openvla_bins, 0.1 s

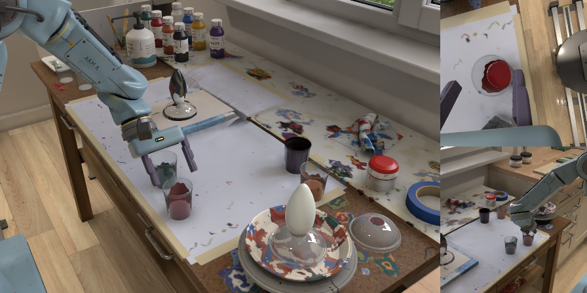R -121 63 851, 37 93 -4, -84 31 -45, 72. Base. Camera 604, -2 -84 -54

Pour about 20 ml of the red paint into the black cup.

130 136 131 128 128 128 254 128 128 128
